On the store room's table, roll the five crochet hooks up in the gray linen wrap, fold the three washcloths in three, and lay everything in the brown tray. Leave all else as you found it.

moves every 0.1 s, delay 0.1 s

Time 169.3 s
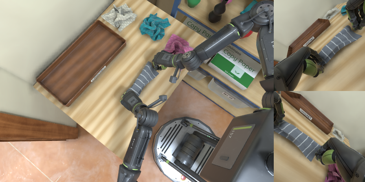C576 R527720340491600499416493554000t513540624i522548625m504550626r487551622l472553609e616645360 L497720298500600509564507423021t515471625i521436625m504435625r488435622l472432610e492691202

R500492499t501500500i501506501m500502500r500502500l500503500 L500494498
R500488499t501495500i501511502m500506500r500506500l500506500 L499491497i500499500m500499500r500499500
R499486500t501493500i500508500m500507500r500507500l500506500 L498490496
R498485500t501492500i500509500m500508500r500508500l500507500 L498488495t500501500r500499500l500499500
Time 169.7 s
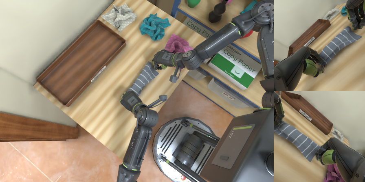C576 R527717340491600499416493554000t514538624i522552626m504553625r487554622l472557609e617643360 L497718298500600509564507423022t515471625i521435625m504435625r488434622l472432610e491690202

R497486501t500495500i499507499 L498487494i500499500
R492487499500501497500t500495500i499508500m500506500r500505500l500506500 L496488493i500499500m500499500r500499500
R485489495498504494500t500497500e474485494 L494489491t500501500
R478490491497507492500t500496500i500504500m500504500r500504500l500505500 L491491489499500500500i500499500l500499500
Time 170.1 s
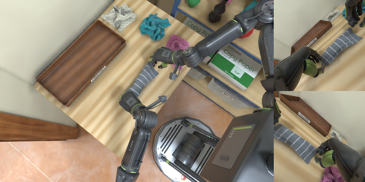C576 R526713340492600499416494554014t514532624i522561626m504560625r487561622l472563609e615641360 L496714296500600509564507423023t515472625i521434625m504434625r488434622l472432610e490688201

R474492488496508490500 L489493488
R473494486495508489500t501498500i500502499m500503500r500504500l500503500 L488495489498501500500
R474495485494507488500 L488496490497501500500e495491492
R476497485493506489500t501498500i500502500m500503500l500502500 L488497492497501500500t500501500m500499500r500499500
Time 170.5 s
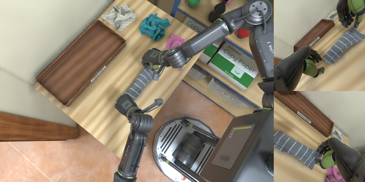C576 R515710336506600493423509563021t514528624i521565626m504564625r487565622l472568609e599635355 L491711292500600507564506423025t515473625i521433625m504433625r488433622l472431610e489686197

R478499485492504489500 L488497492497500500500
R481500487491503490500r500501500 L490497493498500500500
R484501488491502491500 L490498494498500500500
R487502490493502493500 L492499495498501500500
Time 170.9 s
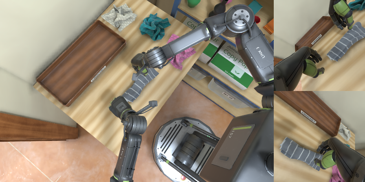C576 R506709329522596480431530566025t515527624i521567626m504567625r487567622l472569609e584636348 L486710288500600503563502422026t515474625i521433625m504433625r488432622l472431610e487683194

R490502492494501494500 L494499496498501500500
R494501495496500496500 L496499497
R498500497498500499500 L498498498
hold
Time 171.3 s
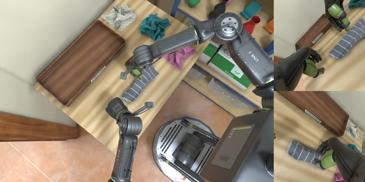C576 R501710325531591471435542563025t515526624i521567626m504567625r487568622l472569609e576639343 L482710286500600501562500422026t515474625i521433625m504432625r488432622l472431610e487681193

hold
L502499500
hold
hold
R502499501 L502500501
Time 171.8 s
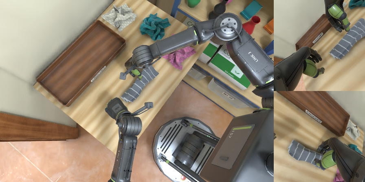C576 R501710325530591471435542563025t515526624i521567626m504567625r487568622l472569609e577639343 L482710286500600501562500422026t515474625i521433625m504432625r488432622l472431610e487681193

hold
hold
hold
R501500497501499501500t500499500i500502500m500501500r500501500l500502500
R501501494503499503500t500497500i500503500m500503500r500503500l500503500
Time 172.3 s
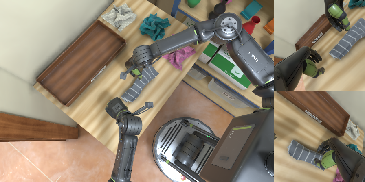C576 R502710325530591471435542563025t515526624i521567626m504567625r487568622l472569609e577639343 L482710287500600501562500422026t515474625i521433625m504432625r488432622l472431610e487682193

R501502492505498505500
R501503491506497506500t500496500i500503500m500503500r500504500l500503500
R502505491506497507500m500502500
R502507491506498507500i500502500m500502500l500502500
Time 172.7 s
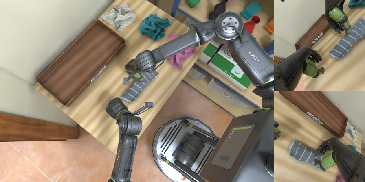C576 R501712323525594477431534564031t515524624i521570626m504570625r487571622l472572609e577638344 L483710287500600501562500422026t515474625i521433625m504432625r488432622l472431610e487682193

R502508492506498507500e498497498
R501509493505498506500
R501508494505498506500
R502508495504498505500
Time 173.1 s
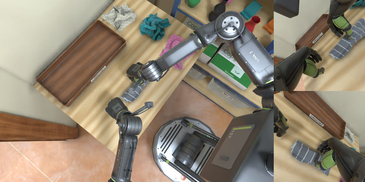C576 R501715320516598486426521564035t515522624i521572626m504572625r487573622l472574609e577637343 L483710287500600501562500422026t515474625i521433625m504432625r488432622l472431610e487682193

R502507497503499503500
R502506499501499502500 L502499500
hold
R501500500500500501500
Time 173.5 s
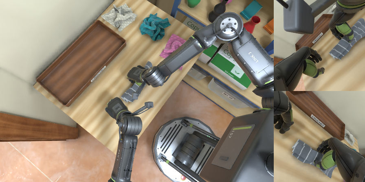C576 R501719318511599491423515563035t515522624i521572626m504572625r487573622l472574609e577638343 L483710287500600501562500422026t515474625i521433625m504432625r488432622l472431610e487682193

hold
hold
hold
hold
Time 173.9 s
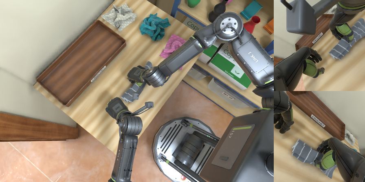C576 R501719319511599491423514563035t515522624i521572626m504572625r487573622l472574609e577638344 L483710287500600501562500422026t515474625i521433625m504432625r488432622l472431610e487682193

hold
R502498499501500501500i499499500r500496500l500496500
R503498498502500502500t500506499i499496499m500498499r500494500l500494500
R504498498502500502500t501511498i499493499m500497499
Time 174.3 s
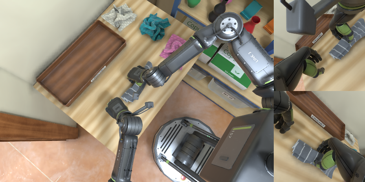C576 R501719318510599491423513563035t515522624i521572626m504572625r487572622l472574609e577638344 L483710287500600501562500422026t515474625i521433625m504432625r488432622l472431610e487682193

R504498498502500502500t501514497i500493498m500496499
R503498498502500503500t501511498i500494499m500497500r500498500l501498500
R504498498503500503500i500496499m500497500r500497500l501498500
R504498498503500503500t500504500i500497500m500497500r500497500l500497500
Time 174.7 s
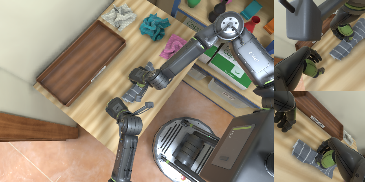C576 R502719318507600495423509563016t516535622i521564624m504568624r487567622l472568609e578638344 L483710287500600501562500422026t515474625i521433625m504432625r488432622l472431610e487682193

R503498498503500504500t500503500i500497500m500496500r500496500l500497500
R503498498503500504500t500503500i500497500l500497500
R503498498503500504500t500504499i500496499m500496499r500496500l500496500
R503499498503500504500i500496499
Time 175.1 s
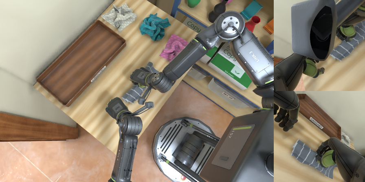C576 R503718317501600499423502563008t516539621i521560624m504564624r487562622l472565609e578637344 L483710287500600501562500422026t515474625i521433625m504432625r488432622l472431610e487682193

R504499498503500504500t500503499m500497500r500497500l500497500
R503499498502500503500i500498500
R503499499502500502500t500502500m500498500l500498500
R503499499502500502500t500502500i500498500r500498499
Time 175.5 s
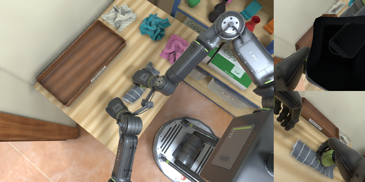C576 R504718317496600503423495563001t516542620i521557623m504561624r487559622l472561609e579637344 L483710287500600501562500422026t515474625i521433625m504432625r488432622l472431610e487682193

R503499498502500502500m500498500l500498500
Rt500502500i500498500m500498500r500498500
Rt500503500i500497500m500498500r500498500l500498500
Rm500498500
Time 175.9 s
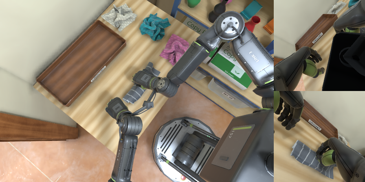C576 R504718316494600506423492563000t516544621i521556623m504559624r487557621l472559609e578638344 L483710287500600501562500422026t515474625i521433625m504432625r488432622l472431610e487682193

R500498500500500501500t500504499i500496499m500498500r500498500l500498500
Ri500496499m500497500r500497500l500498500
R501499500t500504499i500495499l500498500
Rl500498500
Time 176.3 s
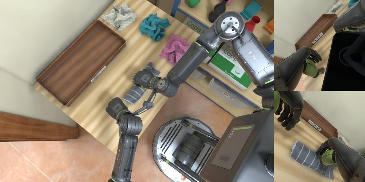C576 R504718316493600506423491563000t516544621i521555624m504556624r487554622l472556609e578638344 L483710287500600501562500422026t515474625i521433625m504432625r488432622l472431610e487682193

Rt499496503i500499501m500498501r500495500l501495500
Rt499497503i500498501m500497501r500495500l501494500
Rt500499502i500497501m500497501r500495500l501494500 L500499499
Rt500503501i500495500m500496501r500497500 L497498496
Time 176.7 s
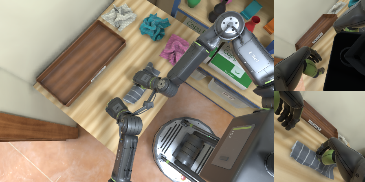C576 R504718316493600506423491563000t515541624i521554625m504554625r487550622l472552609e578638344 L483710287500600501562500422026t515474625i521433625m504432625r488432622l472431610e487682193

Rt500505500i500494499m500495500 L493497493500502500500
Rt500506500i500494498m500495500 L489497491500503500500
Rt501506498m500498499 L486496489500503500500
Rt502514495i499490496m500496498 L485496487500504500500
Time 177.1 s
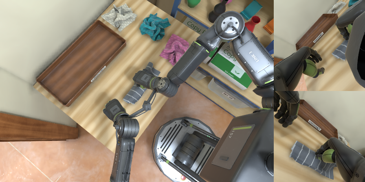C576 R504718316493600506423491563000t514542626i522551626m504549626r487547622l473548609e578638344 L479710284500600501560500420026t515474625i521433625m504432625r488432622l472431610e486680188

Rt502519493i498488495m501494497 L484496486500504500500
R502498499 L485496487500504500500
R502496499 L486496488500504500500
R502494499 L488497490500503500500
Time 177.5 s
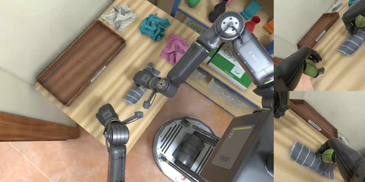C576 R504718316493600506423491563000t514544625i521551626m504549626r487547622l473548609e579637344 L472708278500600500555500416026t515474625i521433625m504432625r488432622l472431610e486678182

R503494499 L491497492500502500500
R503494499 L496497496
R503493499
R503494500
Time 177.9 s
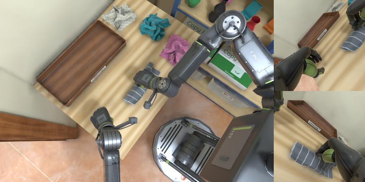C576 R505716316493600506423491563000t514544625i521551626m504549626r487547622l473548609e579636345 L468708275501600500553500415026t515474625i521433625m504432625r488432622l472431610e486677180

L501499500
Rt501499500i500499500m500501500r500504500l500504500
hold
Rm500501499
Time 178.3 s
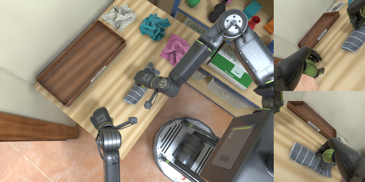C576 R505715316493600506423491563000t514544625i521552626m504549626r487548622l473549609e580635345 L468708275500600500553500415026t515474625i521433625m504432625r488432622l472431610e486677180

Rt501501499
hold
Rt501503499
Rt501504499i500497499
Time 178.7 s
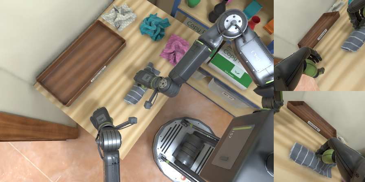C576 R505715316493600506423491563000t514542625i521552626m504550625r487551622l473552609e580635345 L468708275500600500553500415026t515474625i521433625m504432625r488432622l472431610e486677180

hold
hold
hold
hold
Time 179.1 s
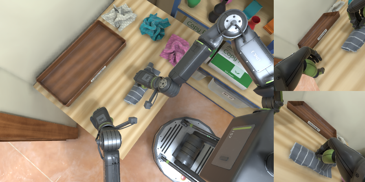C576 R505715316493600506423491563000t515542625i522552626m504550625r487551622l473552609e580635345 L468708275500600500553500415026t515474625i521433625m504432625r488432622l472431610e486677180

hold
hold
hold
Ri499498499m500499500
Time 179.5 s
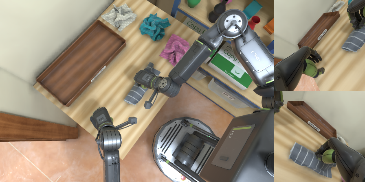C576 R505715316493600506423491563000t515542625i522552626m504550625r487551622l473552609e580635345 L468708275500600500553500415026t515474625i521433625m504432625r488432622l472431610e486677180

hold
hold
hold
hold
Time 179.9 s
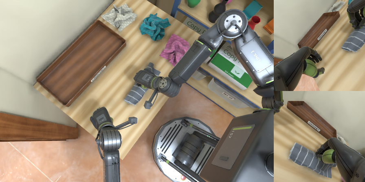C576 R505715316493600506423491563000t515542625i521552626m504550625r487551622l473552609e580635345 L468708275500600500553500415026t515474625i521433625m504432625r488432622l472431610e486677180

hold
hold
Rt500503498
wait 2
Rt501504499i500497499
Rt501505499
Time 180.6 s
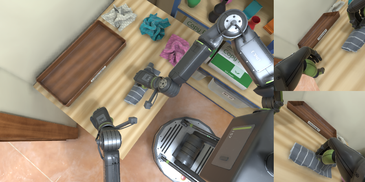C576 R505715316493600506423491563000t514542624i521552626m504550625r487551622l473552609e580635345 L468708275500600500553500415026t515474625i521433625m504432625r488432622l472431610e486677180

R501499501499500499500t501504499i500498499l500501500
R501499501498500498500t501500500i500501500m500502500r500502500l500503500
R501498502497500497500t500494500i500506500m500507500r500506500l500505500
R502499503496500495500t500492500i500507500m500507500r500507500l500505500
R502500504495500493500t500491500i500508500m500508500r500508500l500506500
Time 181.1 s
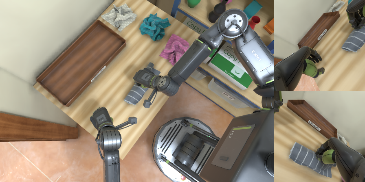C576 R505715316497600502423496563000t514540624i521555626m504554625r487554622l473556609e580635345 L468708275500600500553500415026t515474625i521433625m504432625r488432622l472431610e486677180

R501500504493500492500i500505500l500506500
R501501504492500491500t500495500i500504500m500505500r500505500l500507500
R502504504492500490500t501498500
R502506504492500490500
